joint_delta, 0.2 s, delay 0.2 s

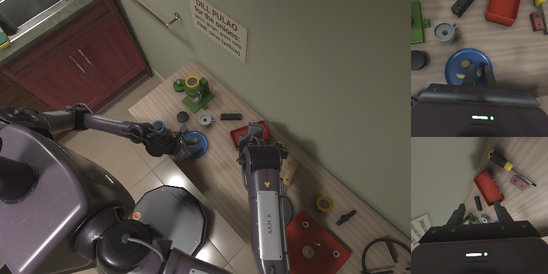R joints 55 71 -57 116 -60 -17 9, 533 -242 200, 52 25 -82, -74 -34 -58, 68. L joints 24 26 -68 112 -23 -72 -107, 407 -46 51, 51 -22 -83, -40 -92 0, 23. Torso joints 827. Base. Camera 237 -373 952, 24 32 -92, 62 -78 -11

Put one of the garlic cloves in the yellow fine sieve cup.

L533506442472545527507500 B500500500
